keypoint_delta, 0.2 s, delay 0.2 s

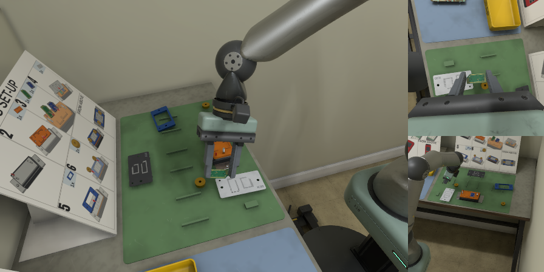R 10 411 345, -17 89 -42, -96 -25 -14, 43. Camera 498, -4 67 74, 100 6 0

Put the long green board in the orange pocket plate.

R488481509501516573549518504
